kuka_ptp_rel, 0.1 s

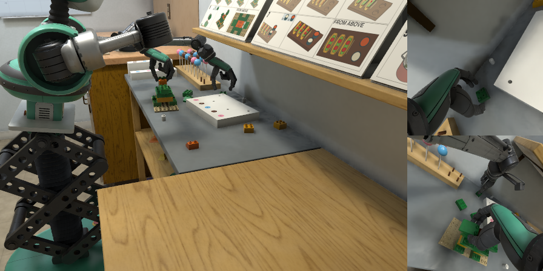R joints 115 -1 -95 101 -114 94 -71, 433 141 922, 2 1 -100, 99 -13 2, 25, tips 15 26 124, 24 66 125, 6 66 124, -10 43 56, -22 42 51. L joints 93 31 -81 71 69 -57 22, 696 108 864, 0 -1 -100, -93 36 0, 52, tips 15 -13 125, 24 -81 126, 6 -80 126, -10 -40 66, -21 -39 59. Torso joints 177. Base. Camera 162 -1233 1267, 29 87 -40, 95 -32 -1

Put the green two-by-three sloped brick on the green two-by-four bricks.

R: PTP_REL {A1 -0.02, A2 -0.05, A3 -0.02, A4 -0.01, A5 -0.01, A6 0.01, A7 0.05}
R: GRIP(10.4)
L: GRIP(52.2)
